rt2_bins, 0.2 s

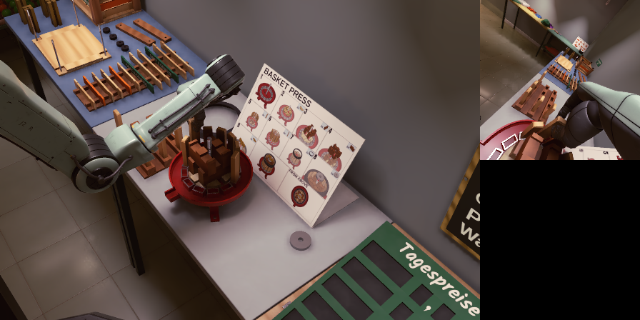R 495 273 197, -1 2 -100, -34 94 2, 0, tips 21 42 148, 22 68 150, 8 54 76, -14 52 67. Base. Camera 371 -740 1103, 17 68 -72, 97 -23 0

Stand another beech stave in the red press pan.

0 128 128 122 127 129 129 255 128 128 128 128 128 128 128 128 128 128 128 128 128 128 128
